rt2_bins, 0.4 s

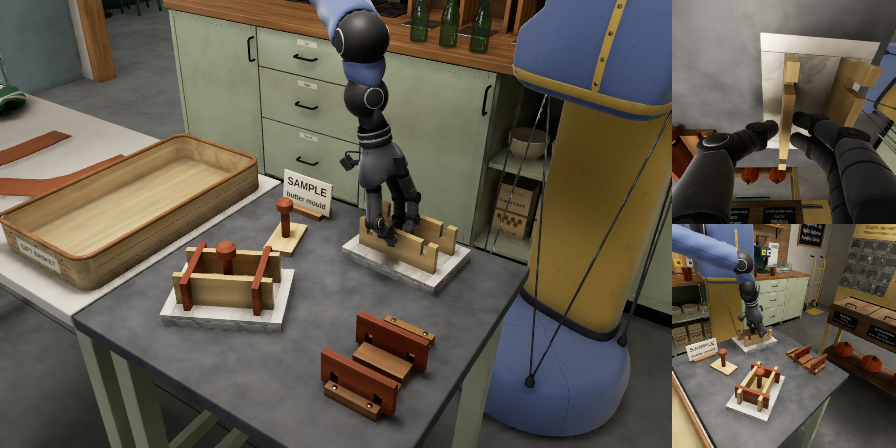R 740 6 884, -9 27 -96, -97 -23 3, 16, tips 0 -19 176, 15 19 178, -15 19 178. Camera 1431 639 1493, -55 -64 -54, -76 64 1

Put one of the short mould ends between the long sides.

0 127 128 133 128 128 128 216 128 124 128 128 129 128 128 130 128
